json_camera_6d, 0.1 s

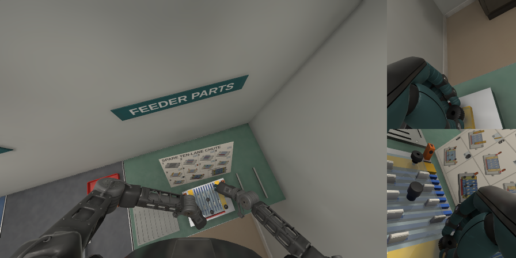R 169 384 850, 0 36 93, -90 -42 16, 16, tips 15 31 124, 24 62 125, 6 61 125, -10 43 56. L 22 522 797, 0 35 94, -56 -78 29, 16, tips 16 -31 124, 24 -63 125, 6 -62 124, -10 -43 56. Base. Head 0 69. Camera 992, 0 -36 -93
{"right": {"position": [0.169, 0.384, 0.850], "rotation": [-0.446, 0.834, -0.325, -0.895, -0.417, 0.159], "gripper": 0.016, "thumb": [0.015, 0.031, 0.124], "index": [0.024, 0.062, 0.125], "middle": [0.006, 0.061, 0.125], "ring": [-0.010, 0.043, 0.056]}, "left": {"position": [0.022, 0.522, 0.797], "rotation": [-0.829, 0.524, -0.194, -0.559, -0.778, 0.287], "gripper": 0.016, "thumb": [0.016, -0.031, 0.124], "index": [0.024, -0.063, 0.125], "middle": [0.006, -0.062, 0.124], "ring": [-0.010, -0.043, 0.056]}, "base": [0.000, 0.000, 0.000], "head": [0.000, 1.200]}

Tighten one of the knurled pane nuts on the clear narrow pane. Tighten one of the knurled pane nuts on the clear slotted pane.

{"right": {"position": [0.167, 0.384, 0.849], "rotation": [-0.777, 0.586, -0.229, -0.630, -0.725, 0.280], "gripper": 0.001, "thumb": [0.016, 0.048, 0.118], "index": [0.023, 0.055, 0.123], "middle": [0.005, 0.055, 0.122], "ring": [-0.010, 0.042, 0.056]}, "left": {"position": [0.022, 0.523, 0.795], "rotation": [-0.986, 0.150, -0.069, -0.165, -0.924, 0.346], "gripper": 0.001, "thumb": [0.015, -0.046, 0.119], "index": [0.022, -0.056, 0.123], "middle": [0.006, -0.057, 0.122], "ring": [-0.010, -0.043, 0.056]}, "base": [0.000, 0.000, 0.000], "head": [0.002, 1.198]}
